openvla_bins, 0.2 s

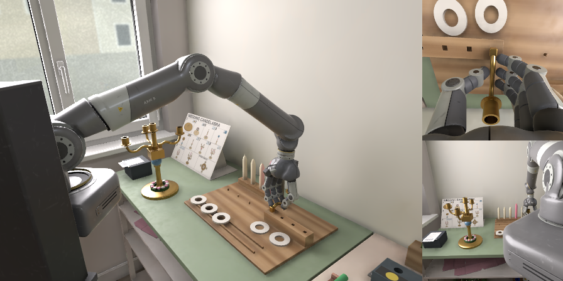R 258 227 1055, -3 96 28, -55 -25 80, 12, tips 0 -18 176, 30 16 179, 0 16 179, -30 17 178. Base. Camera 1405, -5 -94 -33

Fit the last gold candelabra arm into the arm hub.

128 128 128 128 128 128 0 128 132 128 128 125 128 128 125 128 128 125 128 128 128 128
